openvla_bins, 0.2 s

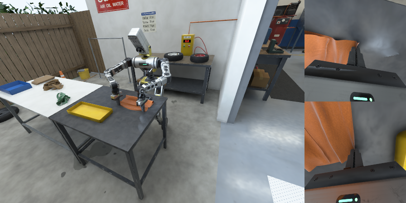R -336 24 1278, 7 84 54, -47 51 -72, 2. L -82 78 1160, 7 84 54, -48 51 -72, 2. Base. Camera 701, -7 -84 -54

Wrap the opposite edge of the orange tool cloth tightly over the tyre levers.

130 107 124 128 128 128 2 131 109 124 128 128 128 7 128 128 128
